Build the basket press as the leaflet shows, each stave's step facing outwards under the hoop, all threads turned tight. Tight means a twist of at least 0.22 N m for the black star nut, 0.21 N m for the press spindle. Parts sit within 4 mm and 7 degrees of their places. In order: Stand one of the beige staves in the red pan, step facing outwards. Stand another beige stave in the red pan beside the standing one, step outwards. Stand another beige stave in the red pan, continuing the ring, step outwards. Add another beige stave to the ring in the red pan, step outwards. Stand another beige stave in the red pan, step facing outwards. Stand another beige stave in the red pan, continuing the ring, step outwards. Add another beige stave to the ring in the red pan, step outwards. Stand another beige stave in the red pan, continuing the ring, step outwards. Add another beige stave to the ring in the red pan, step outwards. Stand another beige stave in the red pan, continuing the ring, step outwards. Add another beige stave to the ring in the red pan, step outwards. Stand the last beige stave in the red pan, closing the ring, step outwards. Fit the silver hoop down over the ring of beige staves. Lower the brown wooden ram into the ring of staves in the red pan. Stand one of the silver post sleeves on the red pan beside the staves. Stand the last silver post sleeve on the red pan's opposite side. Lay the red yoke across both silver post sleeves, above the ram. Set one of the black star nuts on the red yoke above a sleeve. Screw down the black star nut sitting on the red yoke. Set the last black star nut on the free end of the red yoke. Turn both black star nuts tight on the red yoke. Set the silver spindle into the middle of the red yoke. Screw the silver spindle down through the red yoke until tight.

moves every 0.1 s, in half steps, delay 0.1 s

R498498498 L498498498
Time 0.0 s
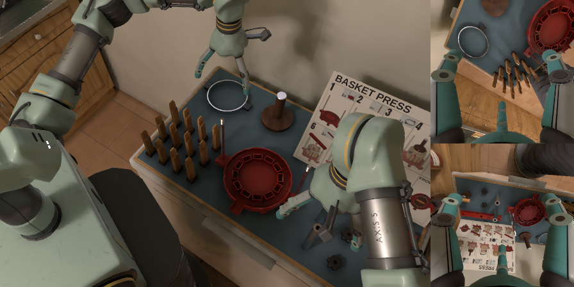C558 R546652311500600500443500582142t500418647i571541647m429541647e542612243 L502668415500600500557500418142t500582647i571459647m429459647e433618424

B500495505
B501484515
R500498496 B502473526
L504496490 B502471528
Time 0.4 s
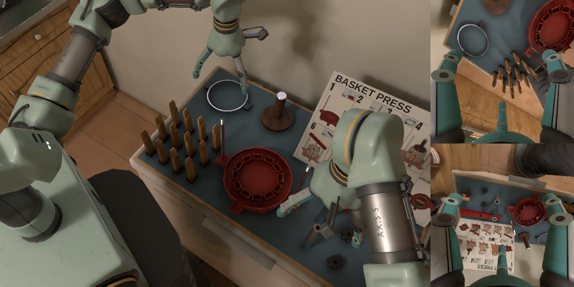C558 R547652313500600500441501580142t500418647i571541647m429541647e544612243 L500668416500600499559499420142t500582647i571459647m429459647e432618422

B501480519
hold
hold
hold
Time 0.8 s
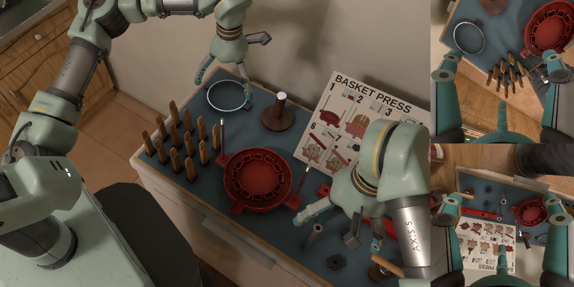C558 R553653310499600501437499578142t500418647i571541647m429541647e552612244 L502668411499600500563501422142t500582647i571459647m429459647e430618416

hold
hold
hold
hold
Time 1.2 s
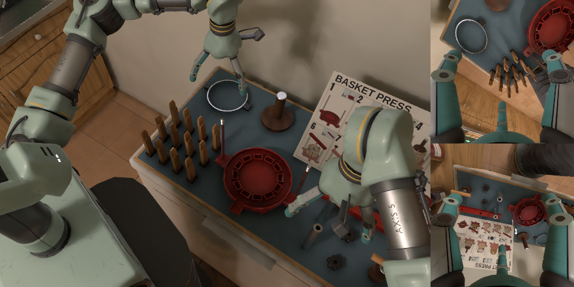C558 R550652313500600500437500578142t500418647i571541647m429541647e552612244 L499668414500600499563500422142t500582647i571459647m429459647e430618416

hold
hold
R492496504
hold
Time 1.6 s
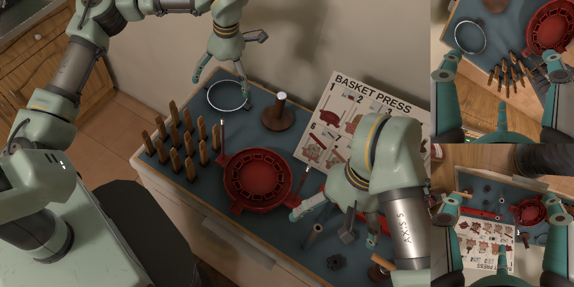C558 R552652312500600500437500578142t500418647i571541647m429541647e552612244 L500668412500600500563500422142t500582647i571459647m429459647e430618416

hold
hold
hold
R500494496t500508500i493496500m507496500 L496496494500498500500t500492500i493504500m507504500
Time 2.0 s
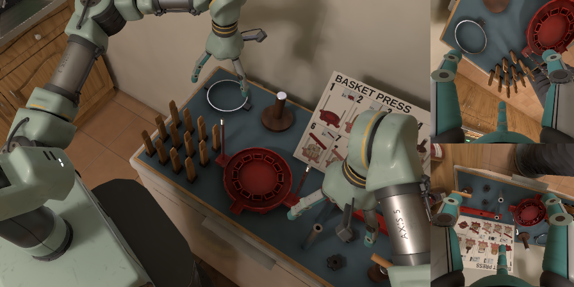C558 R551652312500600500437500578142t500418647i571541647m429541647e552612244 L500668413500600500563500422142t500582647i571459647m429459647e430618416

R504488496500504500500t500512500i490494500m510494500 L492496490500494500500t500488500i489506500m511506500
R516486493500510500500t500511500i490495500m510495500 L485500483500482500500t500489500i490506500m510506500
R530488489500516500500t500508499i491495499m509495499 L483506477500468500500t500492500i491505500m509505500
R547492484500524500500t500506500i491495500m509495500 L481512471500452500500t500494500i490506500m510506500
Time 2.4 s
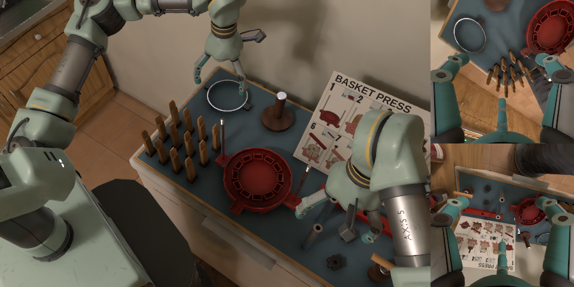C558 R553651312500600500439500579123t500430647i560535647m440535647e552612244 L499668411500600500567500425123t500570647i560465647m440465647e429618416

R559496480500528500500t500505500i491494500m509494500 L479516469500440500500t500495500i490506500m510506500
R561502480500530500500t500506500i490494500m510494500 L477520465500426500500t500494500i491505500m509505500
R555504482500526498500t500507500i490494500m510494500 L477522463500418500500t500493500i490506500m510506500
R538508487500520498500t500508500i490494500m510494500 L475526461500410500500t500492500i490506500m510506500
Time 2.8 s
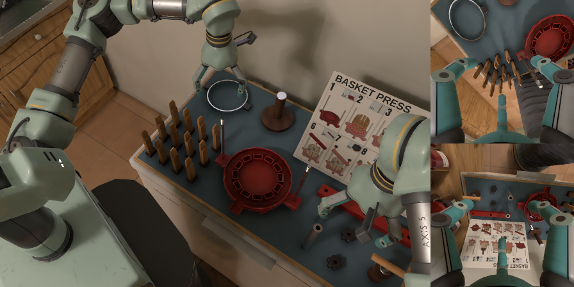C558 R562651309499600500451500587100t500438647i548528647m452528647e552612242 L496671407500600500587500450100t500562647i549472647m451472647e427621418

R522508491t500508500i490494500m510494500 L475526461500406500500t500492500i490506500m510506500
R510506496t500508500i490494500m510494500 L473526463500404500500t500492500i490506500m510506500
Rt500508500i490494500m511494500 L473526463500404500500t500491500i490506500m510506500
R500500498t500508500i489494500m511494500 L473526461500406500500t500492500i489506500m511506500
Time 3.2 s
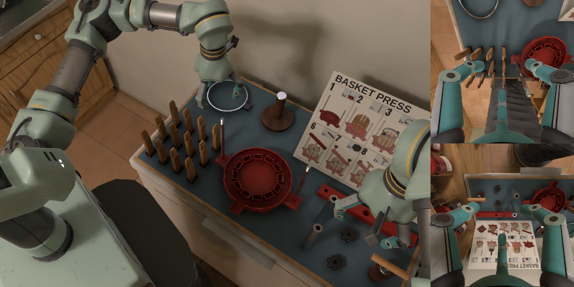C558 R566652308500600500457500590075t500448647i536521647m464521647e552613241 L493675401500600500600500497075t500552647i536479647m464479647e426626420

Rt500511500i494497500m506497500 L475526461500406500500t500489500i489506500m511506500
Rt500512500i495497500m505497500 L475528461500404500500t500488500i489506500m511506500e502548508
Rt500512500i497498500m503498500 L475528461500404500500t500488500i489507500m511507500e502552508
Rt500502499i498499499m502499499 L475526461500404500500t500487499i495503499m505503499
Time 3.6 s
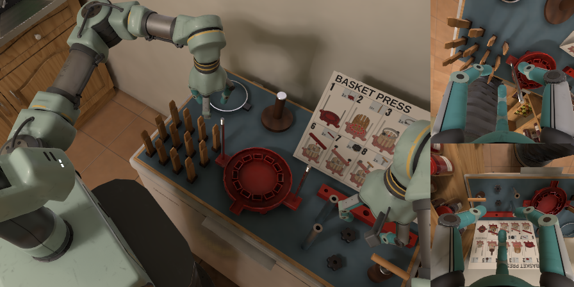C558 R566653308500600500457500590053t500462647i528516647m472516647e552613241 L489680395500600500589500546046t500538647i524486647m476486647e425632421

Rt500508498i487493496m513493496 L473526461500404500500t500487499i494503499m506503499
Rt500504500i499499500m501500500 L472526459500404500500t500487500
Rm498501501 L474526459500404500500t500498499i494503498m506503498
Rt500502500i500500501m499500500 L474526459500404500500t500489495i482510491m518510491
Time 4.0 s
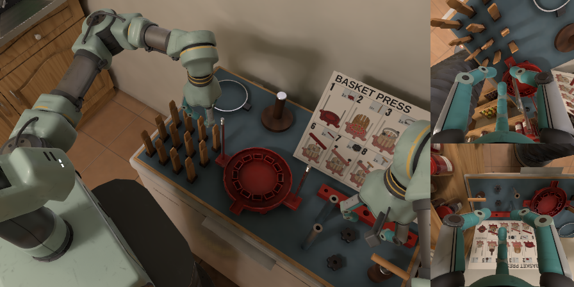C558 R566653308500600500457500590039t500469646i522513646m478513646e552613241 L485684389500600500555500583025t500522647i517490646m483490646e425639422

Rt500501500i502502500m497501500 L474526459500406500500t500496499i497502499m503502499
Ri502501500 L475524461500406500500t500486495i489507493m511507493
L475524461500404500500t500503503i509495505m491495505
Rm499501501 L475524461500404500500t500504503
